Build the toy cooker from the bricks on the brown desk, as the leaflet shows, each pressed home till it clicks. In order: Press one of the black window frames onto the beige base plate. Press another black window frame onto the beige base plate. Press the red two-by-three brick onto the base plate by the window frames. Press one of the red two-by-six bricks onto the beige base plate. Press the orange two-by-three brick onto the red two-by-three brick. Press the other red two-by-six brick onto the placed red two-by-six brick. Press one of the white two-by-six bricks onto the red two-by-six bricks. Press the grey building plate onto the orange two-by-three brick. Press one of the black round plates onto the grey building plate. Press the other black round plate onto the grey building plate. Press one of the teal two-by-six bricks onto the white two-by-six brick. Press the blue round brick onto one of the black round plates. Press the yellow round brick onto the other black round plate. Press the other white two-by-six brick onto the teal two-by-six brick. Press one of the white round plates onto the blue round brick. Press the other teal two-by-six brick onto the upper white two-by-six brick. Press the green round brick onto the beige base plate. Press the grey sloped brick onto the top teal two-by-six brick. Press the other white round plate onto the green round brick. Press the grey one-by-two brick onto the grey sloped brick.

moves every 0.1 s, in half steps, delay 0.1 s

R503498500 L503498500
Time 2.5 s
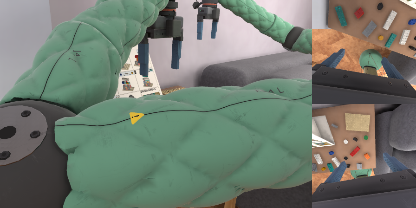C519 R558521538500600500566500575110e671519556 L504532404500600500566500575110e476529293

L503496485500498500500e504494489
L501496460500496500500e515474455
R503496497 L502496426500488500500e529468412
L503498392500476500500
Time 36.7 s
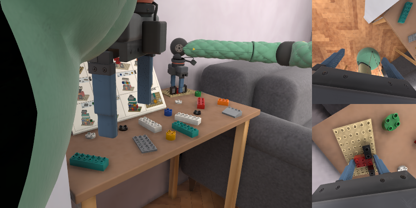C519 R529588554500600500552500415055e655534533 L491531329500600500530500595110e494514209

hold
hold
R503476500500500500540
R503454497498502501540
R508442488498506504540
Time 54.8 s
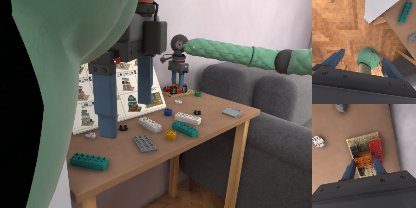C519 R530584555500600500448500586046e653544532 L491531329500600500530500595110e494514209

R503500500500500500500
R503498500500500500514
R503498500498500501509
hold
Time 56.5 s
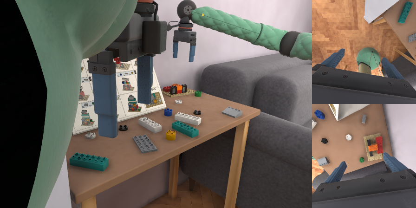C519 R534544540498600500446499584109e658521534 L491531329500600500530500595110e495514209

R495496370496496501500
R465500371497496503500
R436500377497494503500e415494494
R417500385e399470486
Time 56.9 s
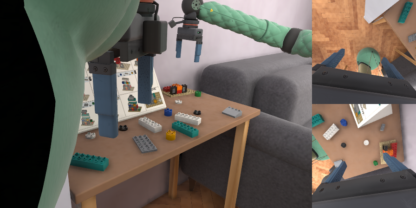C519 R534542514496600498444499583109e656520534 L491531329500600500530500595110e494515209

R405498399497496503500e390472481
R400498408497496503500e382492475
R393498412497496503500e373494467
R390498414498496504500e369498459
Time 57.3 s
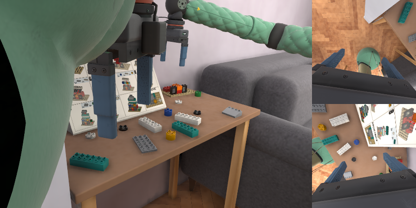C519 R514542492495600497442500581109e634515531 L491531329500600500530500595110e494514209

R391498416498496504500e375500454
R391498416498496504500
R392498418498496504500
R391496416498496504500
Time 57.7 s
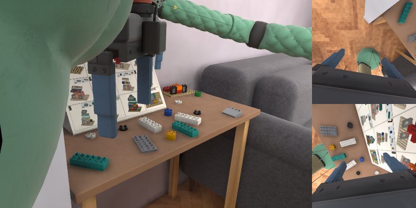C519 R491542475494600495439500579109e609514522 L491531329500600500530500595110e494515209

R390496414498496504500
R389498417498496504500
R391498419498496504500
R393496419498496504500
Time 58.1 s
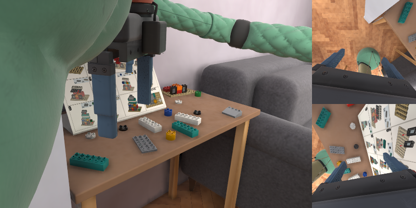C519 R467542457493600493437501578109e586512508 L491531329500600500530500595110e494515209

R391500416499496506500
R391506416499496506500
R397522424498496504500
R401540426498496504500
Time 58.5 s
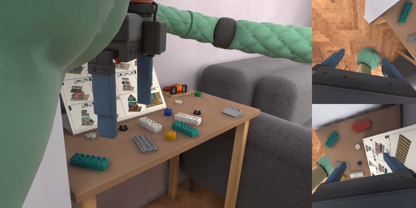C519 R444543439491599492435500576109e565511489 L491531329500600500530500595110e494515209

R417564439500496503500
R429584447
R452600467500498503500
R471608480
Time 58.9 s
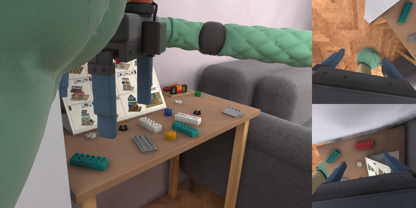C519 R425556425491599491433501574109e550516469 L491531329500600500530500595110e493515210

R488594492
R497570497
R502536499
R503508500
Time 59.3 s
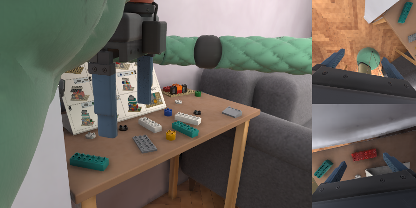C519 R420576422490599491432500573109e547526464 L491531329500600500530500595110e493515210

hold
hold
R503498500
hold
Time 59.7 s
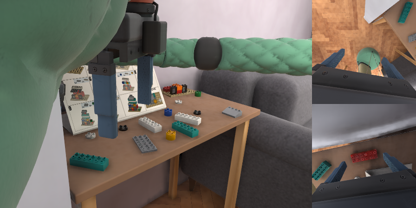C519 R420578422490599491432500573109e548527464 L491531329500600500530500595110e493515210

hold
R504496499
hold
hold
hold
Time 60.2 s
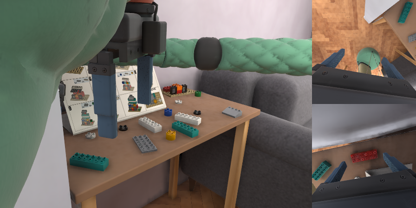C519 R420578422490599491432500573109e548527464 L491531329500600500530500595110e493515210

R506510501
R506524501
R506538501
R504542499501502502500
R506538501
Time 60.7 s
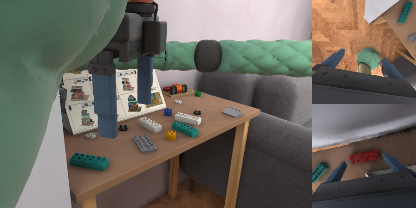C519 R421583422490599490432500573109e548529464 L491531329500600500530500595110e493515210

R503526500
R503512500498500501500
hold
hold
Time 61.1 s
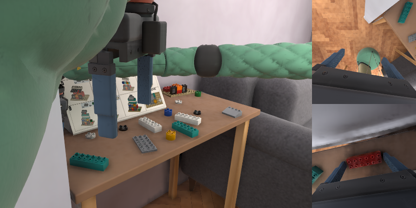C519 R421590422489599491433499574109e548533464 L491531329500600500530500595110e493515210

hold
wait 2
R503494500
hold
hold
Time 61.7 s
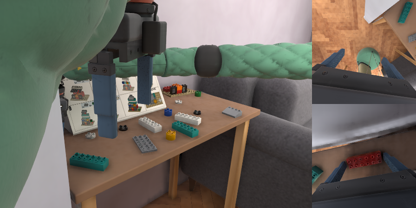C519 R421589422489599491433500574109e549533465 L491531329500600500530500595110e493515210

hold
R503496500500500500460
R503496500500500500460
R502496499500500500460
R502496499500500500460
R503496500500500500490
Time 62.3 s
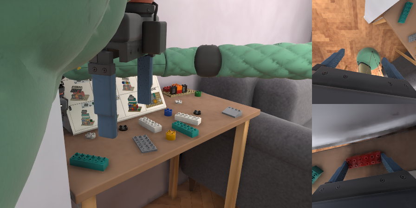C519 R421589422489599491433500574094e548533464 L491531329500600500530500595110e493515210

R503496500500500500490
R504484499500500500490
R504464499
R508432504500494500500
R515402509500484500500
